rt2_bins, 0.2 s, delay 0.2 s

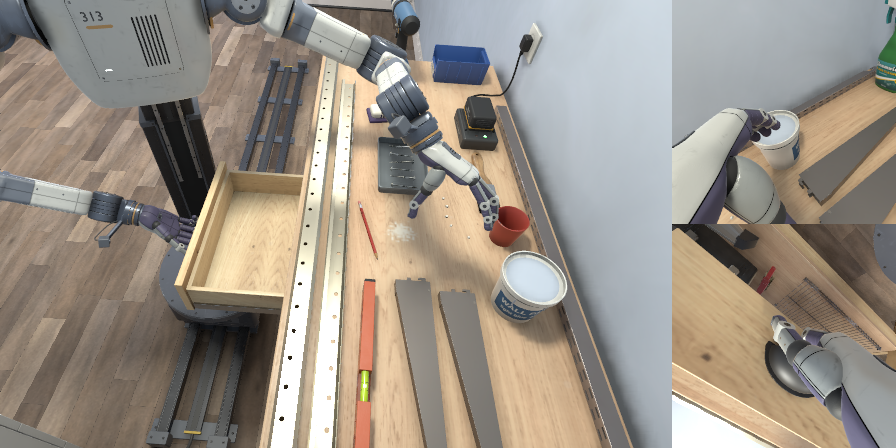R 235 8 800, 32 89 33, 11 31 -94, 0, tips 64 95 80, 23 80 105, 5 84 111, -14 79 106, -32 69 91. L 591 478 1069, 46 -13 -88, -60 -78 -19, 96, tips 15 19 119, 21 -113 120, 4 -114 121, -13 -114 117, -27 -108 100. Base. Camera 945 122 1602, -59 23 -78, 32 95 4

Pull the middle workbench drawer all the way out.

0 122 113 128 128 128 128 255 128 128 128 129 128 128 128 128 128 128 127 127 128 128 128 131 138 125 117 112 150 0 128 128 128 128 128 128 128 128 128 128 128 128 128 128 128 128 128 128
